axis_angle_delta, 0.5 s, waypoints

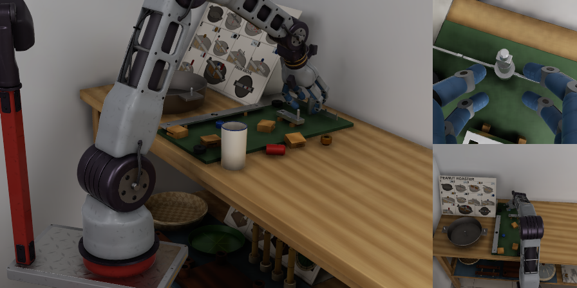R 872 -323 48, 47 -19 -86, -36 -93 1, 39, tips 18 -27 146, 18 28 146, -18 28 146, -18 -28 146. Camera -901 -532 656, 89 23 -38, 26 -97 2

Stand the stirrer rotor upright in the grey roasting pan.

position: 0.2 -0.1 -0.4; rotation: 0.05 0.07 -1.00 0.4; gripper: 3.3; thumb: 0.0 0.4 0.0; index: 0.0 -0.5 0.0; middle: 0.0 -0.5 0.0; ring: 0.0 0.5 0.0
